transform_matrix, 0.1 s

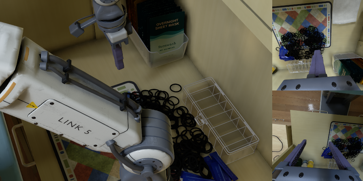R 537 -287 1038, 0 0 -100, 0 100 0, 80. L 663 129 970, 9 1 -100, -1 100 1, 0. Camera 417 -531 1706, 26 59 -77, 91 -41 -1
right matrix: -1.000 0.000 0.001 0.537 0.000 1.000 -0.001 -0.287 -0.001 -0.001 -1.000 1.038; gripper: 0.080
left matrix: -0.996 -0.008 0.093 0.663 -0.007 1.000 0.008 0.129 -0.093 0.008 -0.996 0.970; gripper: 0.000

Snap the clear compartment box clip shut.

right matrix: -1.000 0.000 0.000 0.537 0.000 1.000 0.000 -0.287 0.000 0.000 -1.000 1.038
left matrix: -0.988 -0.008 0.153 0.712 -0.009 1.000 -0.001 0.081 -0.153 -0.002 -0.988 0.937
